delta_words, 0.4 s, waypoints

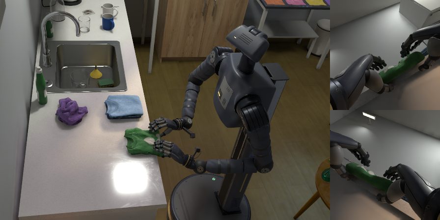R 105 1423 1399, -78 35 -53, -29 -94 -19, 59, tips 15 11 125, 21 84 126, 4 86 126, -13 86 122, -27 87 110. L 125 1421 1295, -91 35 22, 34 94 -7, 60, tips 15 -10 125, 21 -86 126, 4 -85 126, -12 -86 122, -28 -88 109. Base. Camera 1434, 7 66 74, 99 -11 0

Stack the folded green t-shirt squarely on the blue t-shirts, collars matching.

R up 4 away 1 tipaway 0 close 24t500512500i500486500m500485500r500485500l499492499 L right 1 up 3 tipaway 0 close 27t500486500i500514500m500516500r500515500l500515500 B500500500
